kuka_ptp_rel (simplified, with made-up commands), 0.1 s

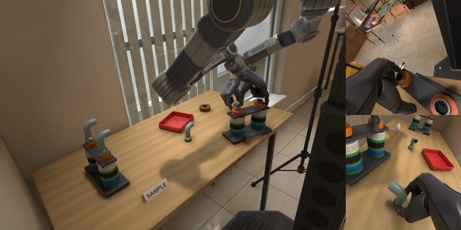R joints 59 58 -114 68 113 -63 -75, 365 -198 29, -36 6 -93, 17 99 0, 9, tips 15 30 124, 16 62 126, 7 45 64, -10 42 57, -21 41 52. L joints 4 44 -84 91 76 -76 -60, 221 -114 133, 0 0 -100, 76 65 0, 55, tips 15 -1 125, 13 -97 125, 6 -44 74, -10 -40 66, -21 -39 59. Torso joints 656. Base. Camera -208 634 534, 70 -54 -46, -65 -76 -9

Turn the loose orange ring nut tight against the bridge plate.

R: PTP_REL {A1 -0.02, A2 -0.02, A3 0.02, A4 -0.07, A5 0.02, A6 -0.03, A7 -0.05}
R: GRIP(0.0)
L: PTP_REL {A1 2.18, A2 -0.42, A3 -0.99, A4 1.17, A5 -0.15, A6 -0.52, A7 -0.51}
L: GRIP(54.3)
L: SET_index({index_x 1.4, index_y 0.9, index_z -0.1})
